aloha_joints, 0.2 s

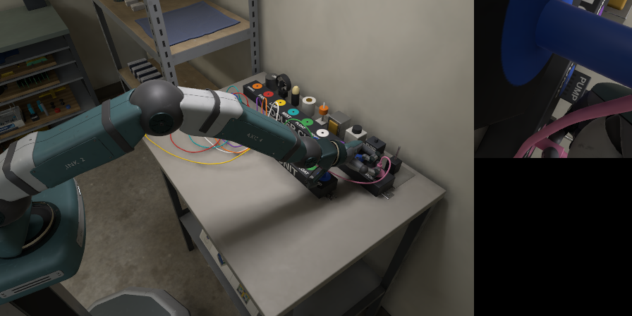R joints 6 66 65 -20 -79, 878 -118 903, 64 -66 -39, 70 71 -6, 0, tips 17 36 106, 18 57 109, 7 45 62. Torso joints 624. Base. Camera 349 -540 1537, 23 69 -69, 92 -38 -8
[0.107, 1.154, 1.136, -0.355, -1.371, 0.00, 0.017, 0.036, 0.106, 0.018, 0.057, 0.109, 0.007, 0.045, 0.062, 0.624, 0.000, 0.000, 0.000]

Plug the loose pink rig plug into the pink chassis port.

[0.107, 1.151, 1.133, -0.333, -1.375, 0.00, 0.017, 0.042, 0.103, 0.019, 0.051, 0.106, 0.007, 0.046, 0.061, 0.623, 0.000, 0.000, 0.000]
